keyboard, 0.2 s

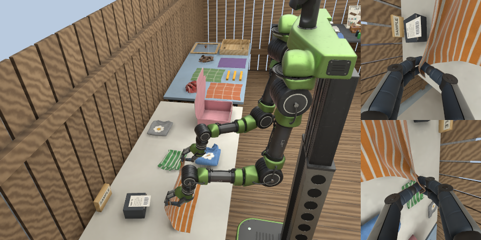R -56 1105 1217, -71 68 18, -66 -73 17, 0, tips 0 -4 145, 12 1 148, -12 3 146. L -134 1105 909, -71 68 18, 66 73 -16, 0, tips 0 5 145, 12 -2 147, -12 -2 147. Base. Camera 1299, -4 56 82, 100 7 0

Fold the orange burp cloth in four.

R> a15 f13 w4 l1 L> a15 f13 w3 l1
